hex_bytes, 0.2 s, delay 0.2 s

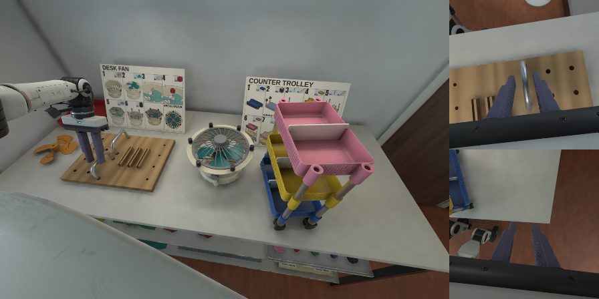R 544 254 179, 0 100 0, 98 0 -22, 32. L -488 508 407, -6 91 -41, -99 0 14, 36. Base. Head 23 48. Camera 598, 0 74 67, 100 0 0

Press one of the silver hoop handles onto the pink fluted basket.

800800800800800800BF17F47FD81080480D7FEB86800800800800800
